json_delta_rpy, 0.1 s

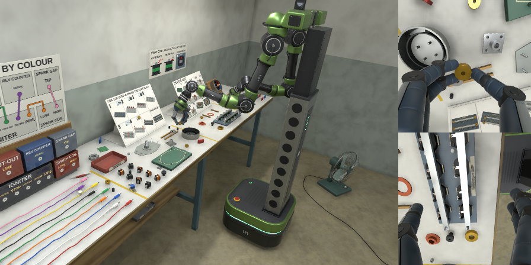R 365 -11 104, 5 -3 -100, -100 -4 -5, 126, tips 0 -74 146, 12 74 147, -12 73 147. L 486 487 123, 0 0 -100, 36 93 0, 16, tips 0 17 145, 12 -17 145, -12 -16 145. Base. Camera -473 1907 914, 44 -78 -45, -84 -53 9

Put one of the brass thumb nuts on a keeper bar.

{"right": {"position": {"x": 1.0, "y": 0.7, "z": 0.5}, "grip": 0.99, "thumb": {"thumb_x": 0.0, "thumb_y": 5.0, "thumb_z": 0.3}, "index": {"index_x": 0.0, "index_y": -4.8, "index_z": 0.4}, "middle": {"middle_x": 0.0, "middle_y": -3.9, "middle_z": 0.1}}, "left": {"grip": 0.01}}
